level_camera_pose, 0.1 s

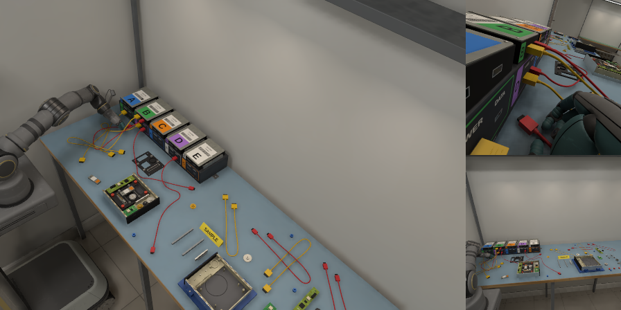R -391 1204 1303, 43 87 22, 53 -5 -85, 8, tips 15 25 90, 15 55 92, 5 36 62. Base. Camera 1203, 7 72 70, 99 -10 0
R402801576543587522553495415008t500500500i500500500m500500500 B500500500

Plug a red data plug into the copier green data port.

R402801576543587522553495415002t499504501i500495500
